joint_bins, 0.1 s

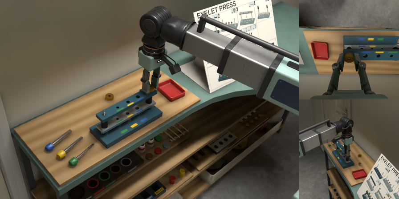R joints -15 94 94 94 0 -94 -167, 673 172 132, 0 0 -100, -4 100 0, 27. Torso joints 641. Camera 59 795 842, 53 -54 -66, -67 -74 7

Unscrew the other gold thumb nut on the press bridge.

128 128 128 128 128 128 128 48 128
